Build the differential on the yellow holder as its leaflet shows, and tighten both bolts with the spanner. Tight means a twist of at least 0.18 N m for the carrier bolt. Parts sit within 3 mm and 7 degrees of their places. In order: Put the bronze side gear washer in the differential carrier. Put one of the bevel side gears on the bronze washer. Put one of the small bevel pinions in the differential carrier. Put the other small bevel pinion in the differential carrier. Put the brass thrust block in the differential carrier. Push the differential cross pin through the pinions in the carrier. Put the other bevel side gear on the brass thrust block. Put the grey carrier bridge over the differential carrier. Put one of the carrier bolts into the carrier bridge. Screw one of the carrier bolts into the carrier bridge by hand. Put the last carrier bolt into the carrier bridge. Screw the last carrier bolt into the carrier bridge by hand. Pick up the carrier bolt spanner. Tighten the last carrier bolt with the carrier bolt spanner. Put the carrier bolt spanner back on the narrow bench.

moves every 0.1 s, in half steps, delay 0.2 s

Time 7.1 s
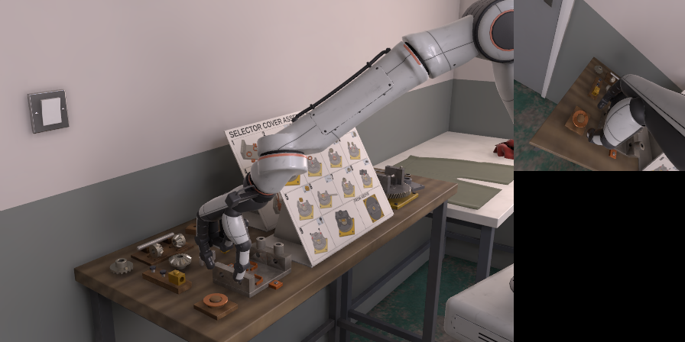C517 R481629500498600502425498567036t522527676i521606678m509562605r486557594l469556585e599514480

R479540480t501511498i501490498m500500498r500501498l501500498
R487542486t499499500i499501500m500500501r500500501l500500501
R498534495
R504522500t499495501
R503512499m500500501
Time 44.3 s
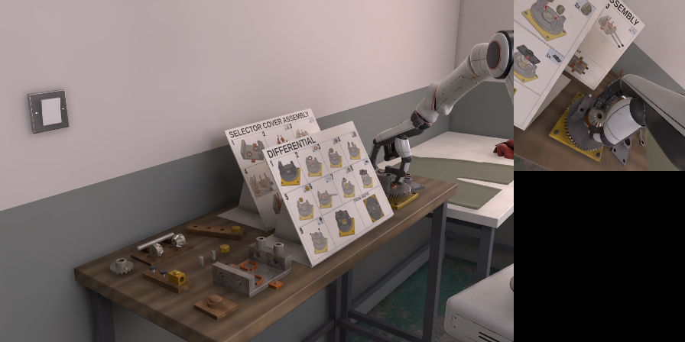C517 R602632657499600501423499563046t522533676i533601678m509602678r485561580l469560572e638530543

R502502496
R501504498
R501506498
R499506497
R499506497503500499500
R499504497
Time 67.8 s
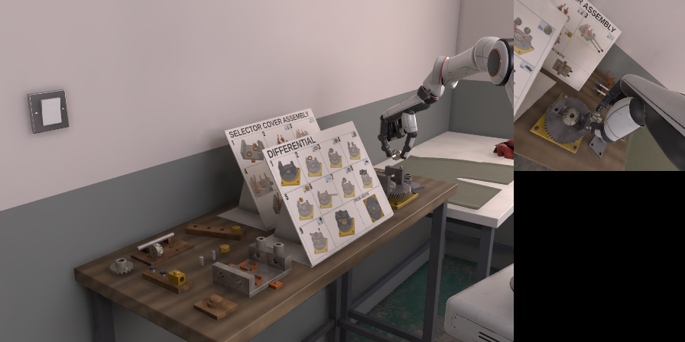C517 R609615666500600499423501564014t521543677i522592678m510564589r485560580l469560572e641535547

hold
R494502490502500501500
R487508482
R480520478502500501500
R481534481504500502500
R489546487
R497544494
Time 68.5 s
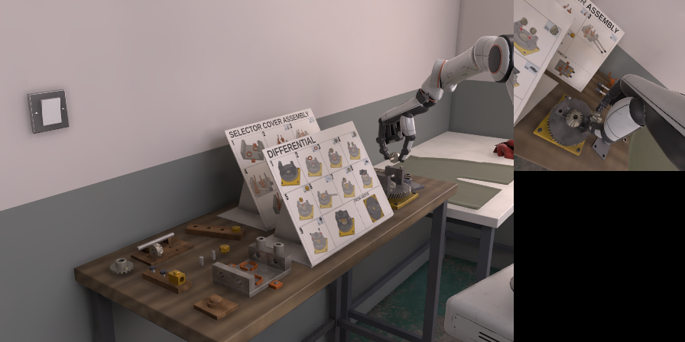C517 R606619663500600501423499564014t521543676i522592678m510564589r485560580l469560572e640532545

R499536497
R499526497
R499514497
R499506497
R501500498
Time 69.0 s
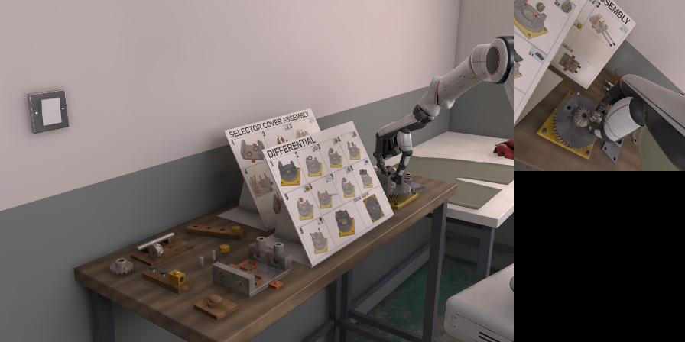C517 R605630662499600501423499564014t521543677i522592678m510564589r485560580l469560572e639534547

hold
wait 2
R499498497
R499502497
R499504497500498500500
R501506498
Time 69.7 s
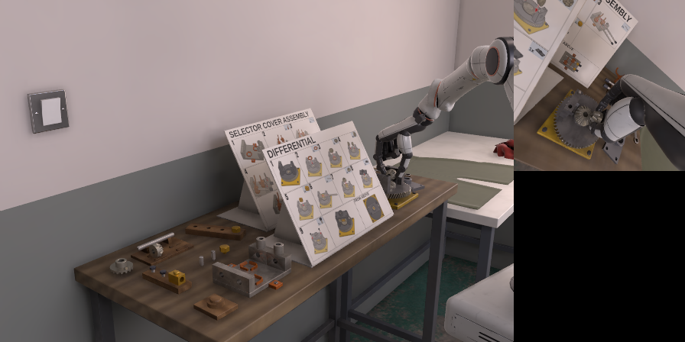C517 R605631662499600501423498564014t521543677i522592678m510564589r485560580l469560572e639534547

R501506498
R499508497
R499496497
hold
hold
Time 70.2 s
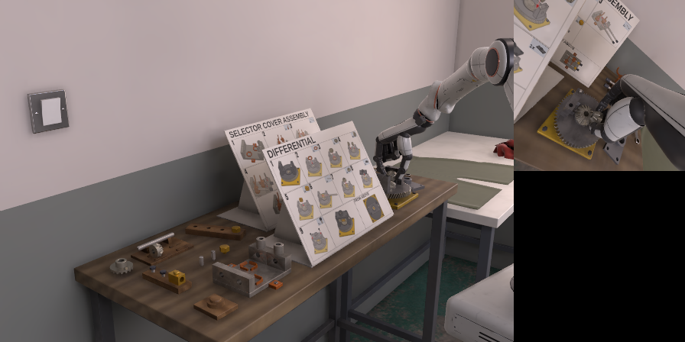C517 R605632662499600501423499563014t521542677i522592677m510564589r485560580l469560572e639534547

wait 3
Rt500508498i501493498
Rt500501500i500499500
Rt500499500i500501500
Rt500498500i500501500
Rt500498500i500502500
Rt500498500i500502500
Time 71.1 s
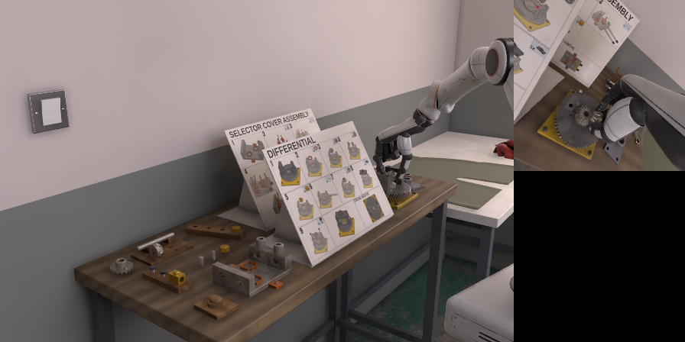C517 R605632662499600501423499563017t521540677i521593678m510564589r485560580l469560572e639534547

hold
Ri500499500
Rt500498500i500499500m500499505r500498503l500499502
Ri500501500m499499508r501497509l500497508
Rm500499506r501500507l500498505
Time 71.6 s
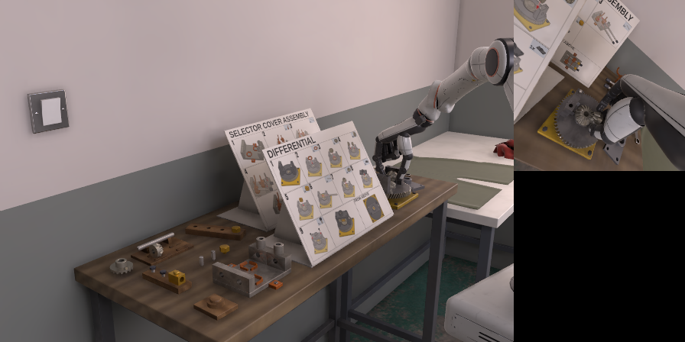C517 R605632662499600501423499563020t521538677i521594678m510563590r486560580l469559572e639534547

Rm499499510r501499504l501497505
Rr499500503l502498504
R499494497m500500507
R499482497m500501503r499500503l501500503
R501462498r500500503l500500502
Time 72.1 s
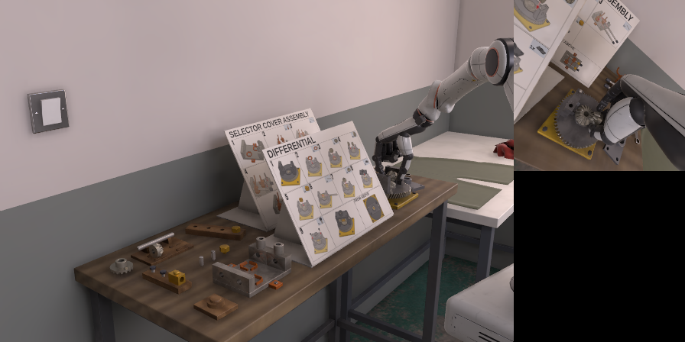C517 R605632662499600501423499563021t521537677i522597678m509561604r486558590l470555582e639534547

R501440498r500500503l500500502
R501420498l500501502
R499402497r500499502
R498392499
R498392499
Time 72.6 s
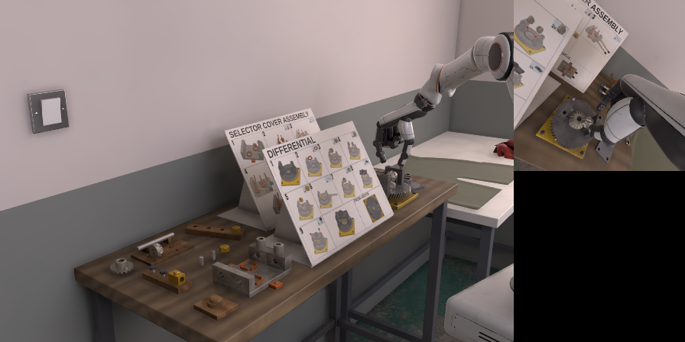C517 R605614662499600502423498563021t521537677i522597678m509562605r486557593l470555585e640530543

R500390500
R501390498
R494392494
R482396488500500500500
R460412474502500501500
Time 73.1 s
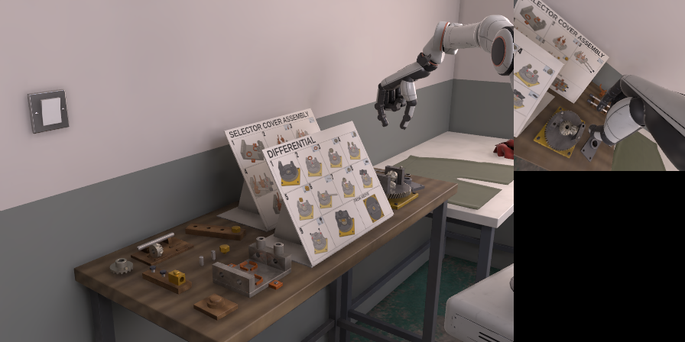C517 R605584662499600502423498563021t521537677i522597678m509562605r486557594l470556585e639528541

R434438457505500503500
R416466445507500504500
R409484441507500504500
R407494440506500506500
R407498440508500507500
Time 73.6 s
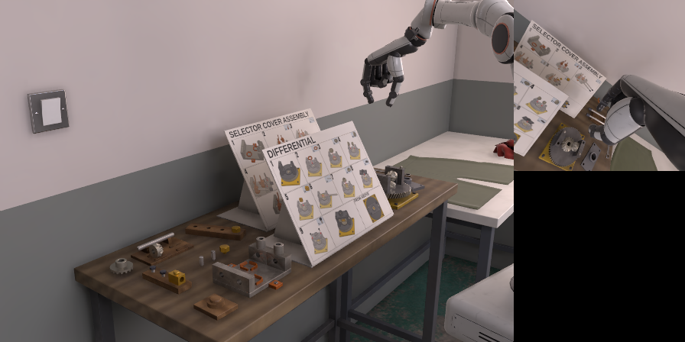C517 R587570651496600506423493563021t521537677i522597678m509562605r486557594l470556585e634518529

R411498442508500507500
R409496441508500507500
R409498441508500507500
R409498441506500506500
R411498442505500507500
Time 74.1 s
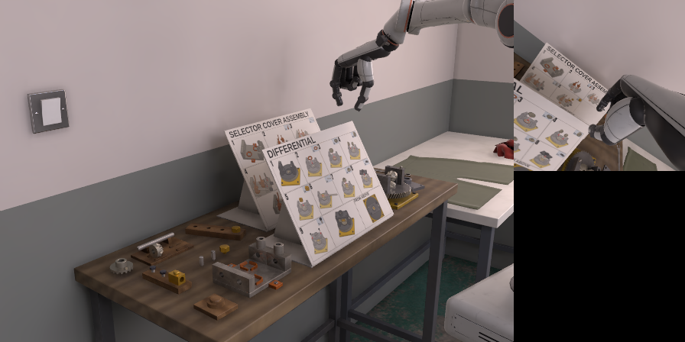C517 R558570634491599514424484563021t521537677i522597678m509562605r486557594l470556585e630511514

R409498441505500507500
R412498441
R408498439502498505500
R411498442
R412498441500500504500
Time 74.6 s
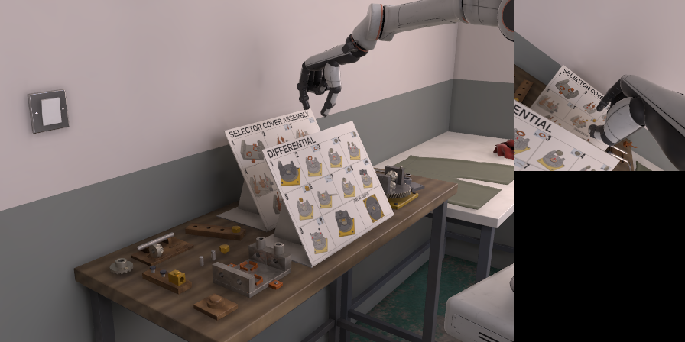C517 R535570620487598517425479562021t521537677i522597678m509562605r486557594l470556585e626508505

R412498441500500504500
R410498440499500506500
R413498441
R412498441500498504500
R413498441500498504500
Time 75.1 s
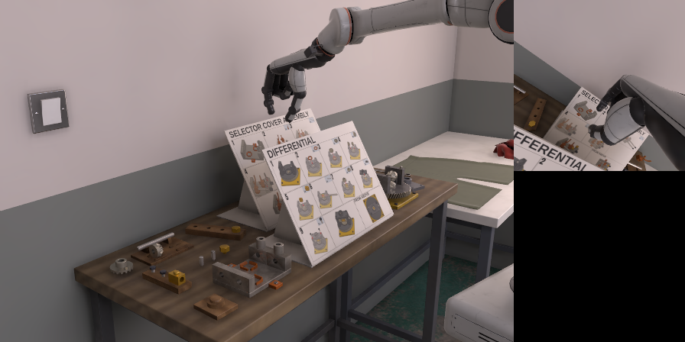C517 R507570602483597516426477563021t521537677i522597678m509562605r486557594l470556585e620509503

R414498440
R412496436499500502500
R416498436498500499500
R415498435496500498500
R416498436496500498500
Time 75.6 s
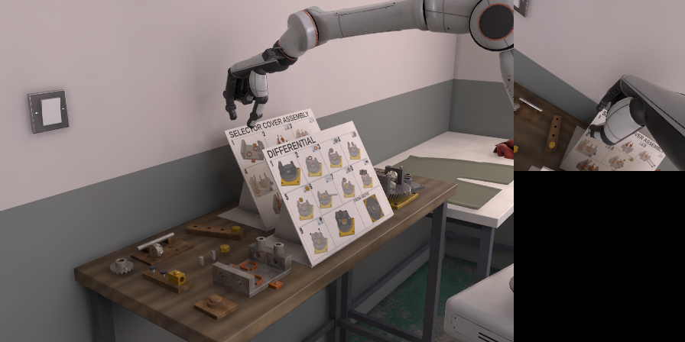C517 R485570587483598514425478563021t521537677i522597678m509562605r486557594l470556585e609512502

R417496434496500498500
R416496436496500498500
R416500436
R419504435498500499500
R426516435497500496500
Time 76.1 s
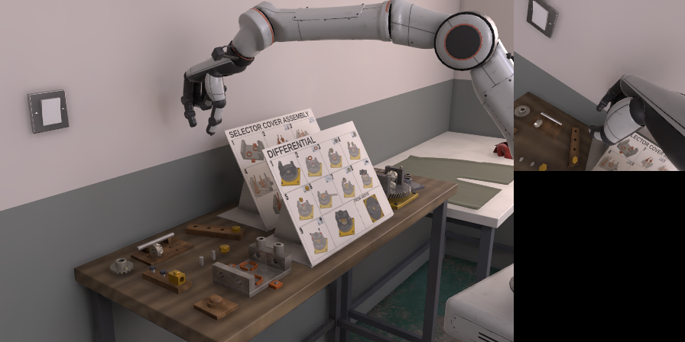C517 R461570569486598511425482564021t521537677i522597678m509562605r486557594l470556585e592522502

R436542438497500496500
R453572452
R473588478498498499500
R485600494
R489606503
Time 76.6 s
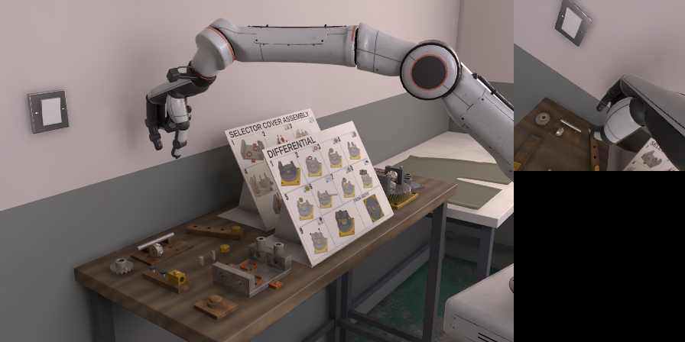C517 R445587555491599509424487564021t521537677i522597678m509562605r486557594l470556585e578533500

R494588503
R500542504
hold
R504494500
hold
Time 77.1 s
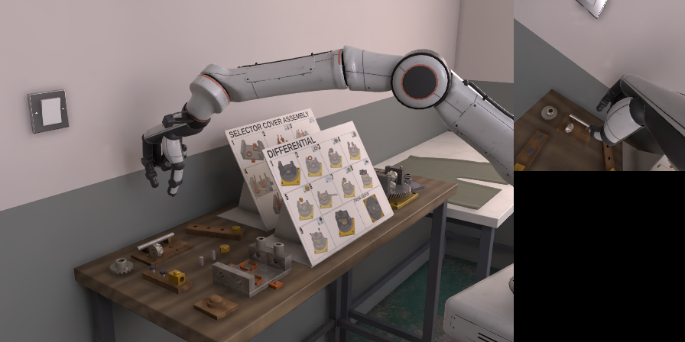C517 R443602556490599509424487564021t521537677i522597678m509562605r486557594l470556585e576536501

hold
hold
R506496501
R507496504
hold
R504498500
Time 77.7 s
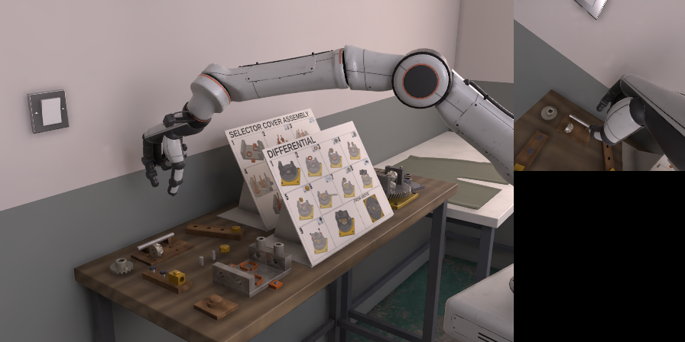C517 R443602556490599509424487564021t521537677i522597678m509562605r486557594l470556585e577536501

hold
hold
R500526500
R496570500502500501500
R490600501
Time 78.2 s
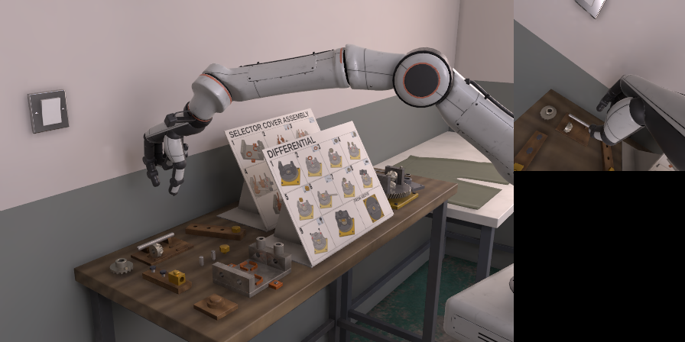C517 R443606556490599509424486564021t521537677i522597678m509562605r486557594l470556585e576536501

R489602503
R492578502
R497552501
R500524500
R502510501
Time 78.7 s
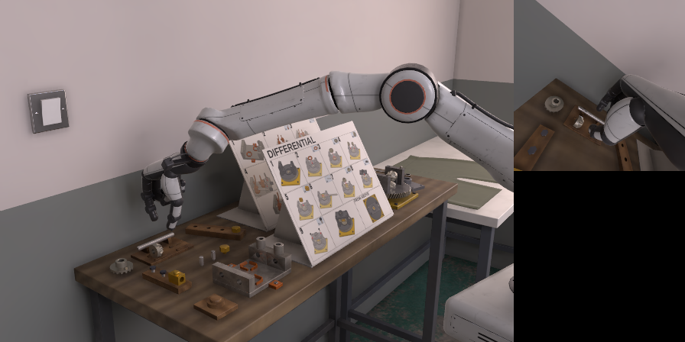C517 R440627557490599509424486564021t521537677i522597678m509562605r486557594l470556585e571544503

hold
hold
hold
R498506492499502502500
R488518484
R482534479
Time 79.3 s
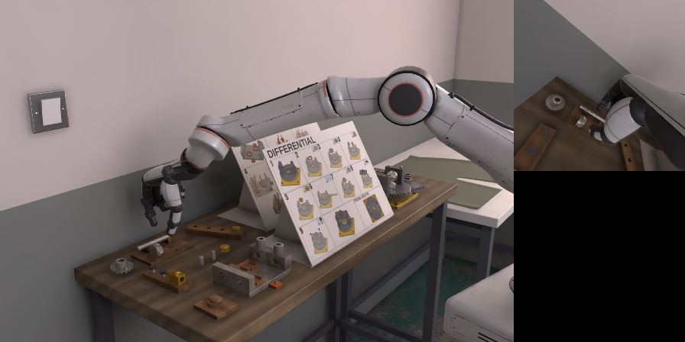C517 R440629557489599509425486564021t521537677i522597678m509562605r486557594l470556585e570545503

R482542479
R492542486
R500534496
R503524499
R503516499
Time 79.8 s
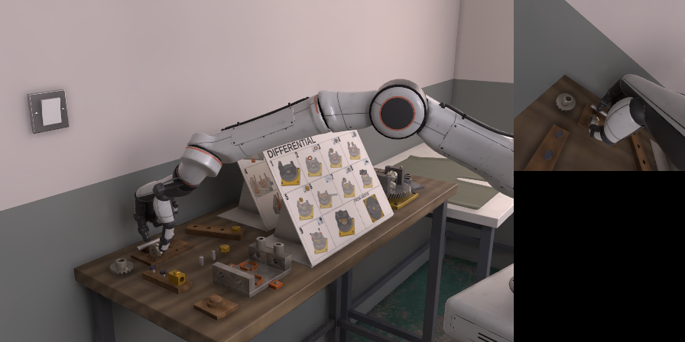C517 R436639553489599509425486565021t521537677i522597678m509562605r486557594l470556585e566551502

hold
hold
Ri500500501
hold
Ri499501501
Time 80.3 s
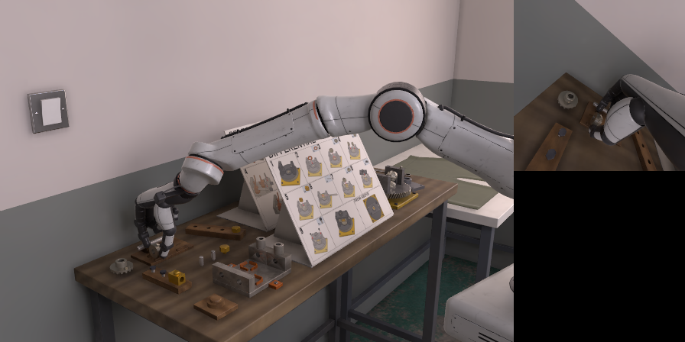C517 R435641553488599510425485565021t521536677i522596678m509562605r486557594l470556585e566552502

Rt501504500i500498500
Rt501506500i500495500
Rt500501500
Ri500494500
Rt500504499i500496499r500500499l500500499
Rt501510498i501492498m500500498r500501497l501500497
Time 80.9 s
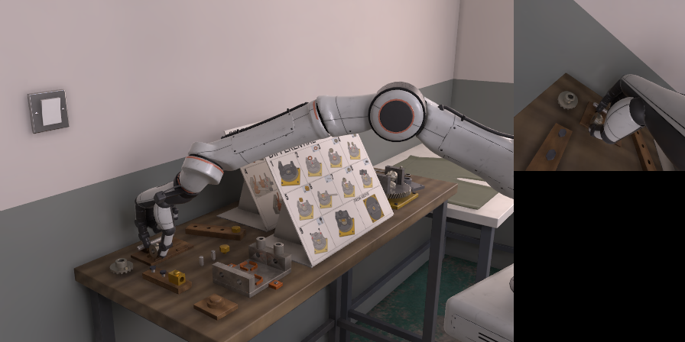C517 R435641553488599510425485565019t521537677i521594679m509562605r486557594l470556585e566551502

Rt501515496i502487496m500500495r500500496l501500496
Rt501516496i503486496r500500496l501501496
Ri502487496m500500495r500500496l501501496
Rm500500496r500500496l501501497
Rm500500496r500501496l500501497
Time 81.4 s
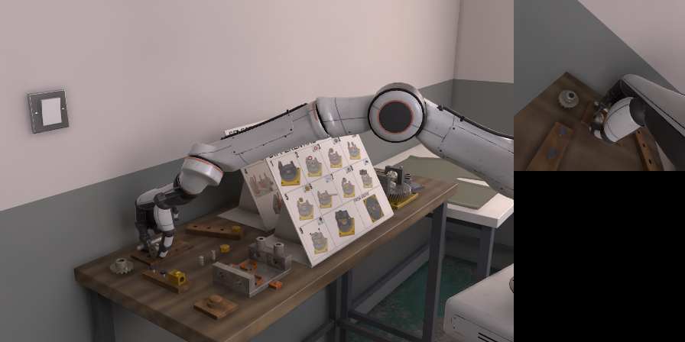C517 R436642552489599509425485565014t522541676i522591678m509562600r486557589l470557580e566552502

Rm500500496r500501496l500501497
Rm500500496r500501496l500501497
Rm500500496r500501496l500501497
Rm500500496l500501497
Rm500501497r499502498
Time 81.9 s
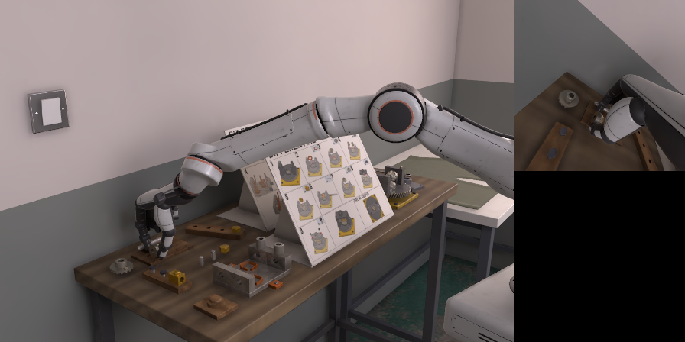C517 R436642552489599509425486565014t521542676i522591677m509562593r486558582l469558575e566552502

R504492502
R504480502m500502499r499502498
R504458500
R503434499
R503416499
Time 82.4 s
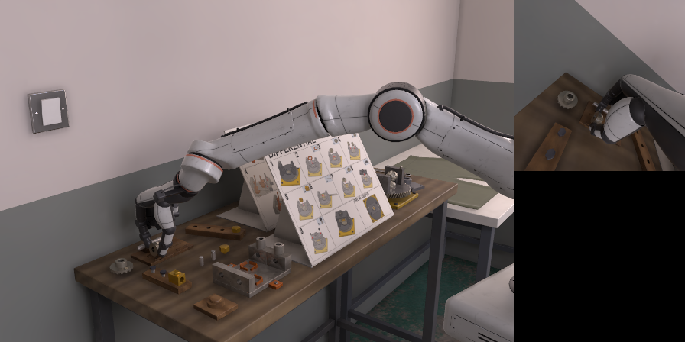C517 R436638553489599509425486565015t521541676i522591677m509564589r485560580l469559573e567550501

R507408495
R527414480
R549428461
R565452447
R575472438
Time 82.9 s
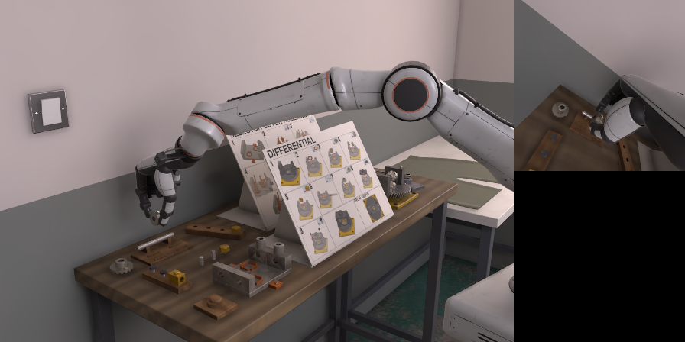C517 R441617548488599509425485565015t521542676i522591677m509564589r485560580l469559572e575537498

R577484437
R572486443
R555490457
R534494475
R516498488
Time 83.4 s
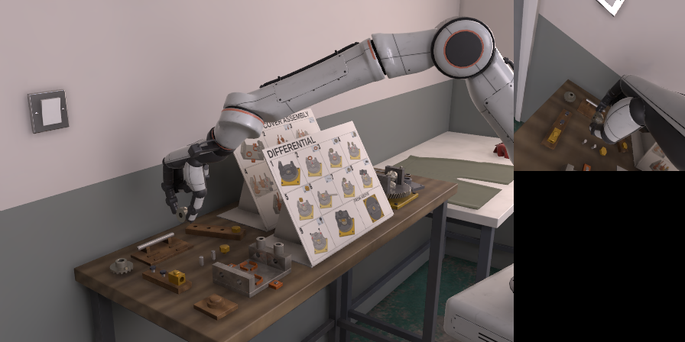C517 R459611534487599510425484565015t521542676i522591677m509564589r485560580l469559572e591520490

R507498495
hold
hold
R503498499t502514496 B501500500
B509503500
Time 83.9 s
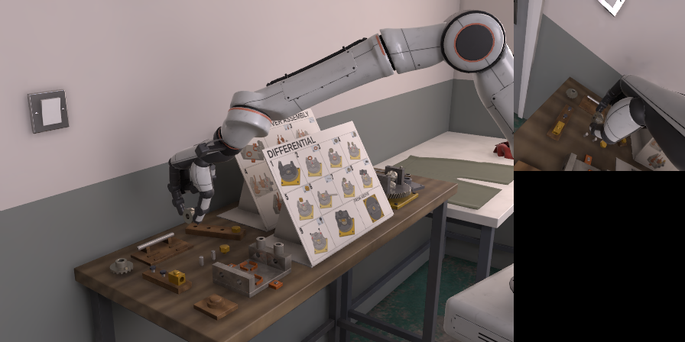C517 R461611532489599509425486565015t521542676i522591677m509564589r485560580l469559572e592519489

B523507500
B537511500
B547514500
B550515500
B545513500
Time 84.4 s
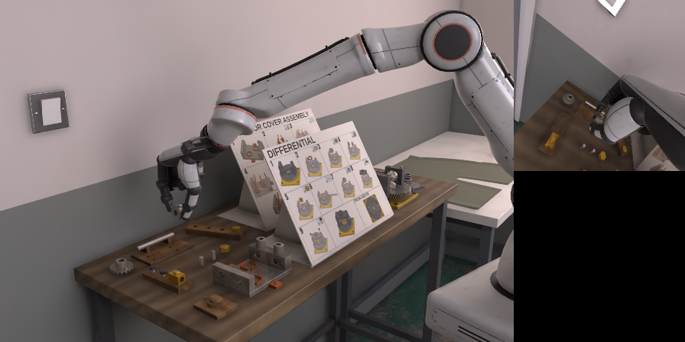C517 R446612543489599509425486565015t522542676i522591677m509564589r485560580l469559572e580519499

B536511500
B522507500
hold
hold
hold
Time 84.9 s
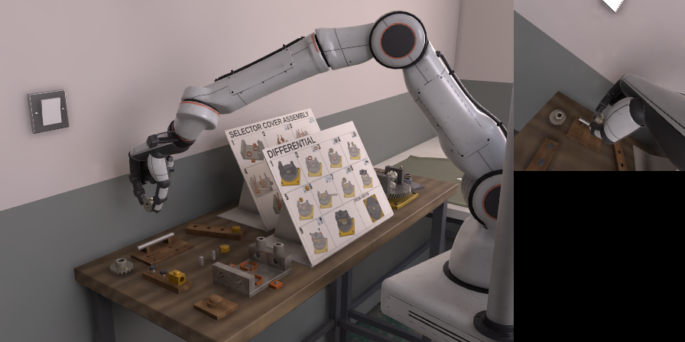C517 R435612551489599509425486565015t522542676i522591677m509564589r485560580l469559572e566519509

hold
hold
hold
hold
R503472499
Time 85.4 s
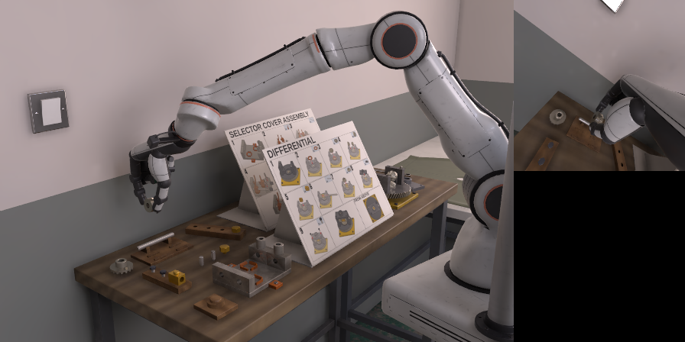C517 R435612551489599509425486565015t522542676i522591677m509564589r485560580l469559572e566519508

R503446499
R503416499
R504400500
R502392501
R505396503
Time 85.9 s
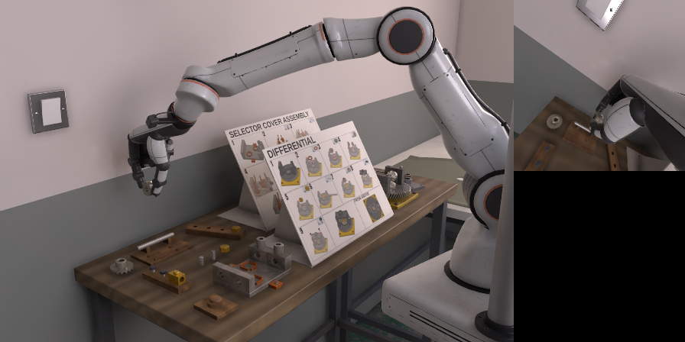C517 R435595551489599509425485565015t522542676i522591677m509564589r485560580l469559572e570516508

R521402511
R541410525
R565436540498500499500
R582464549
R588486555499500497500
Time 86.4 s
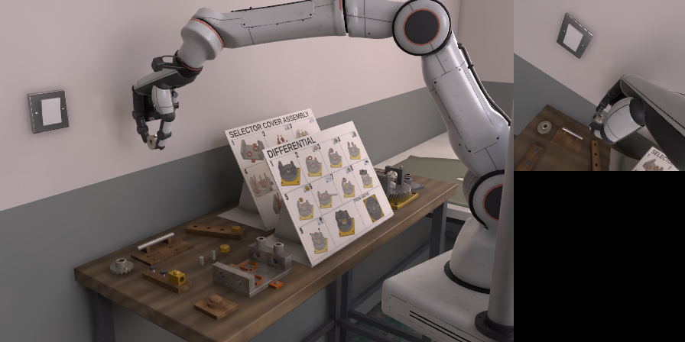C517 R443571557489599509425486565015t522542676i522591677m509564589r485560580l469559572e579512508

R592492557499500497500
R590498556497500496500
R592498557
R592498557497500496500
R590496556
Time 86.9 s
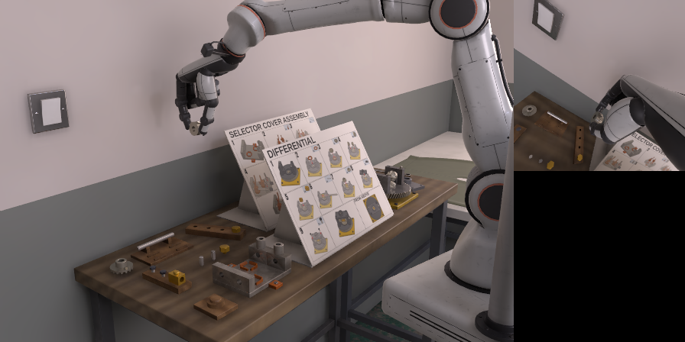C517 R468570572490599508425488565015t522542676i522591677m509564589r485560580l469559572e597505507

R591496559499500497500
R590496556499500497500
R590498556497500496500
R592498557
R592498557497500496500
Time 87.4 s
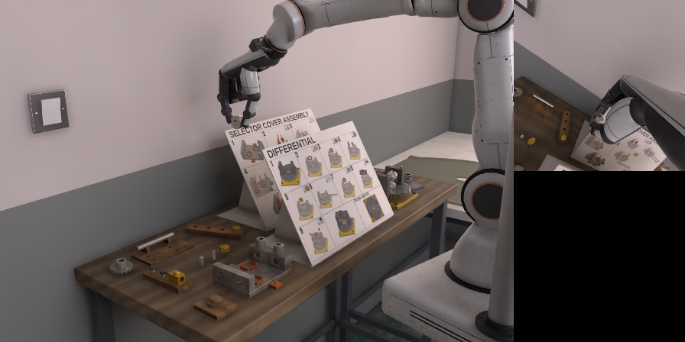C517 R494570590492599506424490564015t522542676i522591677m509564589r485560580l469559572e608503505

R590498556
R591498559500500496500
R592498557500500496500
R590498556
R590498556497500496500
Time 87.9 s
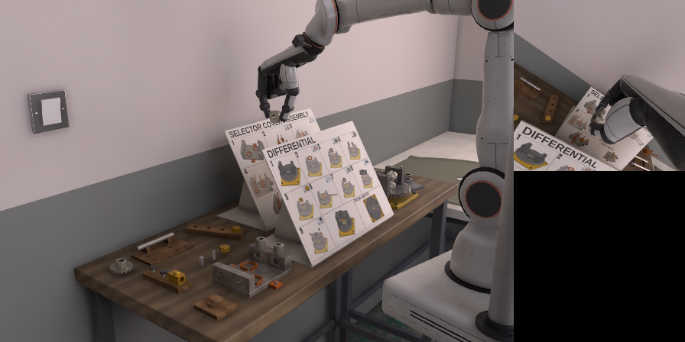C517 R517570604493600505424492564015t522542676i522591677m509564589r485560580l469559572e613503503

R592498557
R589500558
R588500555500502496500
R592498557498500495500
R590498556
